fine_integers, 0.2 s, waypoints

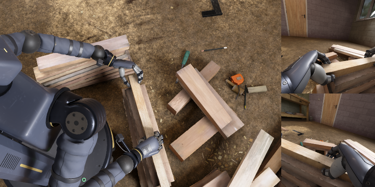R 203 -395 332, 51 11 -85, 62 -73 28, 39, tips 16 18 124, 20 73 126, 4 71 125, -12 69 122, -28 69 109. L 415 -224 335, -46 -63 -62, -59 75 -31, 40, tips 16 -17 125, 22 -70 125, 4 -73 126, -13 -70 122, -27 -70 109. Camera -72 -447 1575, 33 13 -93, 39 -92 1
20339,-39504,33195,27195,11099,8109,3943,1554,1762,12437,2031,7313,12571,391,7097,12515,-1248,6900,12173,-2787,6912,10886,41477,-22392,33493,6062,-22682,7043,3972,1569,-1708,12470,2162,-7013,12522,421,-7347,12623,-1303,-7045,12187,-2710,-6971,10934

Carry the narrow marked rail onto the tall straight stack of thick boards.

20320,-39515,33138,27215,11110,8062,4832,1503,1116,12436,2031,8070,12571,391,7909,12515,-1248,7864,12175,-2788,7872,10887,41507,-22386,33312,6137,-22707,6988,4873,1466,-1105,12423,2063,-7958,12525,419,-8100,12572,-1305,-7843,12184,-2661,-7770,10934
